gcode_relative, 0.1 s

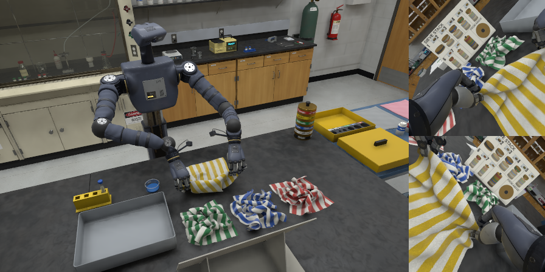R 637 -30 41, 10 1 -99, 99 11 10, 0, tips 16 39 125, 23 52 126, 9 53 126, -13 47 122, -27 49 109. L 696 188 91, 9 -5 -100, -91 39 -10, 0, tips 17 -39 125, 22 -52 126, 6 -50 126, -13 -47 122, -28 -49 109. Base. Camera 1549 -281 899, -79 31 -52, 40 92 -5

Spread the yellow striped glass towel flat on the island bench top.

T2 G91 G1 X1.0 Y0.1 Z-0.7
